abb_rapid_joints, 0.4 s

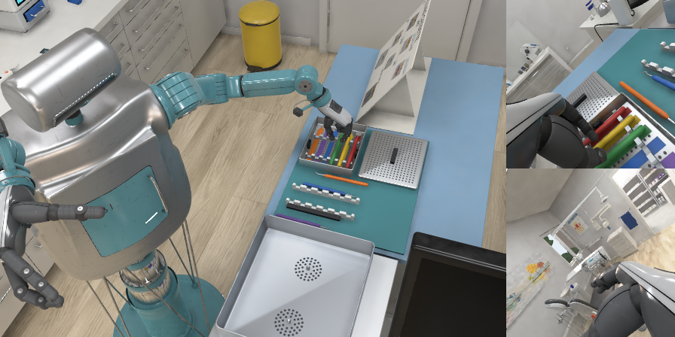R joints 124 38 -65 109 -132 96 -27, 510 -152 706, 83 55 -10, 54 -84 -11, 96, tips 15 -12 123, 21 106 124, 4 106 125. L joints -39 33 64 98 61 -63 -13, 175 671 78, -2 -1 -100, -86 -51 2, 5, tips 15 -32 124, 15 -62 125, 6 -44 74. Torso joints 384. Base. Camera 947 -158 1233, -55 36 -75, 63 77 -9
T_ROB_R: MoveAbsJ [124.3,37.8,-65.1,109.1,-131.6,95.6,-26.9], vmax, fine, tool0;
T_ROB_R: g_MoveTo 96.0;
T_ROB_R: Set_thumb [15.0,-12.0,123.1];
T_ROB_R: Set_index [21.2,105.6,124.3];
T_ROB_R: Set_middle [4.0,106.3,125.3];
T_ROB_L: MoveAbsJ [-39.1,33.1,64.2,98.1,60.7,-63.2,-13.3], vmax, fine, tool0;
T_ROB_L: g_MoveTo 5.3;
T_ROB_L: Set_thumb [15.2,-32.3,124.4];
T_ROB_L: Set_index [15.4,-61.8,125.3];
T_ROB_L: Set_middle [6.1,-43.6,73.7];
Set_torso [384.3];
Set_base [0.0,0.0,0.0];

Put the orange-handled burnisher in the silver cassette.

T_ROB_R: MoveAbsJ [124.3,37.8,-65.1,109.0,-131.6,95.6,-26.9], vmax, fine, tool0;
T_ROB_L: MoveAbsJ [-32.6,21.1,61.2,114.0,32.5,-57.5,6.2], vmax, fine, tool0;
T_ROB_L: Set_thumb [15.3,-32.6,124.4];
T_ROB_L: Set_index [15.2,-61.5,125.3];
T_ROB_L: Set_middle [6.2,-43.7,73.7];
Set_base [-0.2,0.1,0.0];
